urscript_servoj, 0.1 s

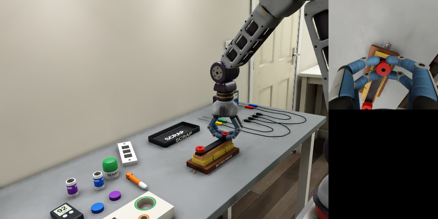R joints 6 14 124 0 42 153, 717 -45 61, -1 0 -100, -93 -36 1, 11, tips 18 -14 131, 18 13 131, -18 14 131, -18 -14 131. Torso joints 362. Base. Camera 189 740 483, 70 -64 -30, -69 -72 -7
servoj([0.1062, 0.2405, 2.1663, -0.0006, 0.7410, 2.6716])
rq_move(232)
set_thumb([0.018, -0.014, 0.131])
set_index([0.018, 0.013, 0.131])
set_middle([-0.018, 0.014, 0.131])
set_ring([-0.018, -0.014, 0.131])
set_torso([0.362])
set_base([0.000, 0.000, 0.0000])

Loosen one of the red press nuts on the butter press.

servoj([0.1075, 0.2400, 2.1669, 0.0022, 0.7407, 2.8182])
rq_move(246)
set_thumb([0.018, -0.010, 0.127])
set_index([0.018, 0.004, 0.125])
set_middle([-0.018, 0.005, 0.125])
set_ring([-0.018, -0.005, 0.125])
